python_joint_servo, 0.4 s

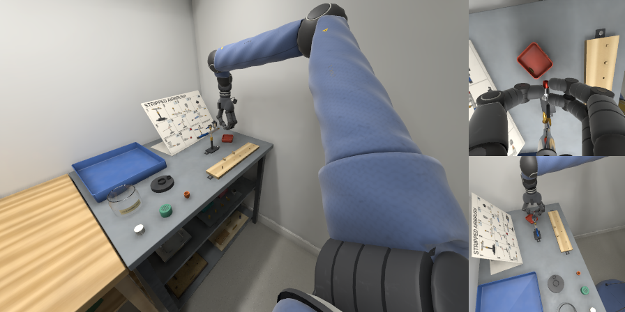R joints 132 36 -144 75 -73 38 -68, 879 -504 106, 0 0 -100, -99 -11 0, 4, tips 0 -15 158, 15 11 160, -15 12 160. Torso joints 449. Base. Camera 130 -55 466, 70 -47 -54, -56 -83 0
arm.servo_j([2.299, 0.635, -2.519, 1.306, -1.280, 0.660, -1.190])
arm.gripper.move(0.004)
arm.move_thumb(0.000, -0.015, 0.158)
arm.move_index(0.015, 0.011, 0.160)
arm.move_middle(-0.015, 0.012, 0.160)
torso.move(0.449)
base.move(0.000, 0.000, 0.000)

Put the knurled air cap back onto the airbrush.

arm.servo_j([2.307, 0.612, -2.515, 1.321, -1.271, 0.668, -1.349])
arm.gripper.move(0.000)
arm.move_thumb(0.000, -0.008, 0.154)
arm.move_index(0.015, 0.007, 0.158)
arm.move_middle(-0.015, 0.005, 0.157)
torso.move(0.448)
